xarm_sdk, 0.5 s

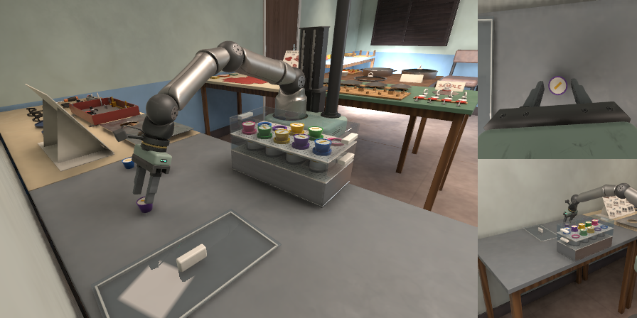R 829 77 49, 43 0 -91, 0 -100 0, 55. Base. Camera 1042 649 405, -64 -64 -43, -69 72 -4
arm.set_servo_cartesian([828.8, 77.4, 49.4, -179.9, -25.2, -0.2])
arm.set_gripper_position(422)
base.move(0.0, 0.0, 0.0)

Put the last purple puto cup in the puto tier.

arm.set_servo_cartesian([828.7, 77.5, 30.3, -179.9, -25.2, -0.7])
base.move(0.0, 0.1, 0.0)
